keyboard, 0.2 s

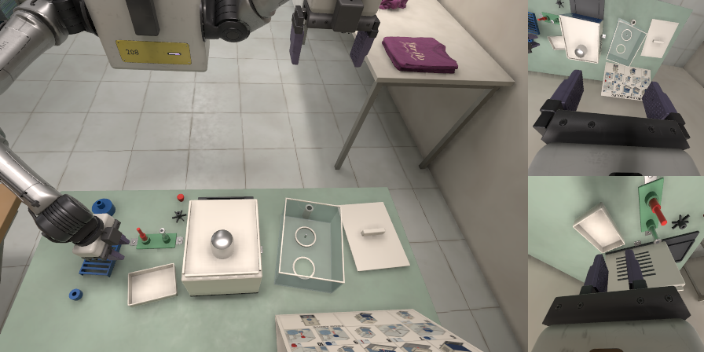R -315 704 257, 28 96 -1, 5 -1 100, 30. L 122 240 425, 0 100 0, 100 0 6, 94. Base. Camera 877, 7 81 58, 100 -8 0

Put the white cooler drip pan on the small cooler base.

R> d11 f42 s9 q11 l2
